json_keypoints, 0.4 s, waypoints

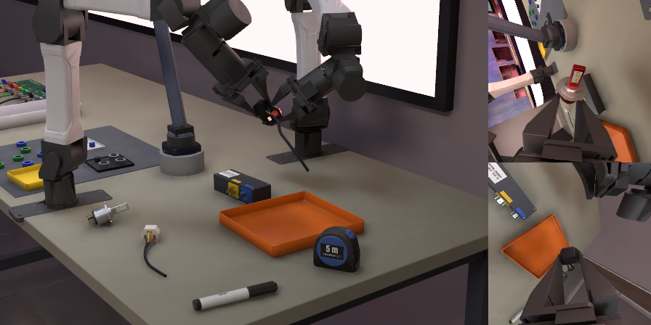R 326 13 1065, 25 61 -75, 11 76 65, 31. L 169 133 991, -37 -74 -57, 48 37 -79, 29. Camera 1586 -726 1441, -83 46 -32, 49 87 -2
{"right": {"points": [296.7, -60.2, 1155.4, 323.4, -6.5, 1048.4, 328.9, 32.3, 1081.4]}, "left": {"points": [213.5, 221.3, 1058.8, 181.1, 141.6, 971.7, 157.7, 123.7, 1010.2]}}

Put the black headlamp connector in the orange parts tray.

{"right": {"points": [315.1, -66.1, 1120.7, 352.4, -16.6, 1015.8, 340.9, 17.4, 1035.9]}, "left": {"points": [213.5, 221.3, 1058.7, 178.9, 139.7, 975.6, 160.3, 125.5, 1006.2]}}
